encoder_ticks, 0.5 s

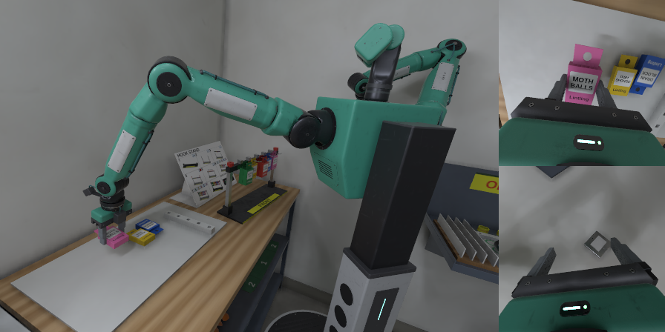R joints 155 34 -121 138 -69 114 -94, 362 -284 552, 25 -78 -57, 25 63 -74, 110. L joints 9 109 -85 83 -22 21 -18, 161 841 94, 10 12 -99, 77 -64 1, 55. Torso joints 794. Base. Camera -608 605 608, 91 -27 -31, -25 -96 9
3815,2431,673,3615,1260,3345,977,110,2148,3288,1084,2990,1792,2287,1841,55,794,0,0,2048

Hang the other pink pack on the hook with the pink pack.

3816,2431,673,3616,1261,3345,978,110,1923,3384,1279,3269,1765,1954,1970,53,794,0,0,2048
